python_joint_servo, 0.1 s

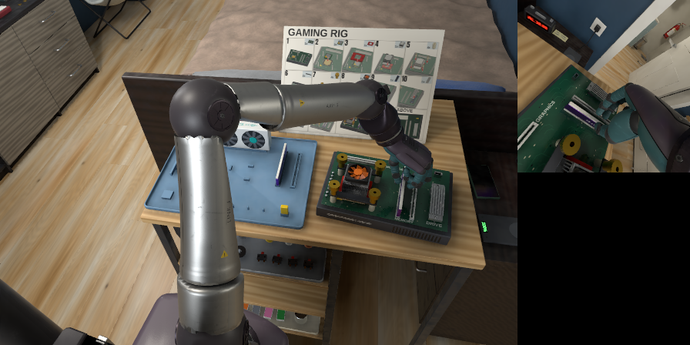R joints -13 35 -47 88 -11 53 69, 521 -264 104, -6 1 -100, 2 -100 -1, 12, tips 15 33 124, 23 60 126, 7 60 125, -10 41 66, -21 40 59. Torso joints 561. Base. Camera -109 -193 774, 62 28 -73, 33 -94 -8
arm.servo_j([-0.234, 0.618, -0.814, 1.530, -0.193, 0.918, 1.204])
arm.gripper.move(0.012)
arm.move_thumb(0.015, 0.033, 0.124)
arm.move_index(0.023, 0.060, 0.126)
arm.move_middle(0.007, 0.060, 0.125)
arm.move_ring(-0.010, 0.041, 0.066)
arm.move_little(-0.021, 0.040, 0.059)
torso.move(0.561)
base.move(0.000, 0.000, 0.000)

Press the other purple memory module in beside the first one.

arm.servo_j([-0.251, 0.591, -0.823, 1.508, -0.202, 0.965, 1.198])
arm.gripper.move(0.017)
arm.move_thumb(0.015, 0.030, 0.125)
arm.move_index(0.023, 0.063, 0.126)
arm.move_middle(0.007, 0.063, 0.125)
arm.move_little(-0.021, 0.039, 0.060)
